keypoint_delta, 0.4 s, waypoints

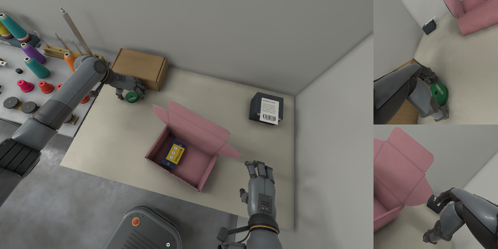R 215 535 45, 12 90 41, 25 -43 87, 72, tips 17 2 124, 28 90 125, 6 91 125, -17 91 121. L -222 680 420, 0 100 0, -98 0 -17, 76, tips 17 0 123, 28 -93 125, 6 -92 124, -17 -93 121. Base. Camera 695, 5 92 39, 100 -5 0

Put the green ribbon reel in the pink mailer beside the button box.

R500501501499501497501498505t500500500i500500500m500500500r500500500 L500504500516499503482500497t500488500i499509499m500511500r501510500 B500500500
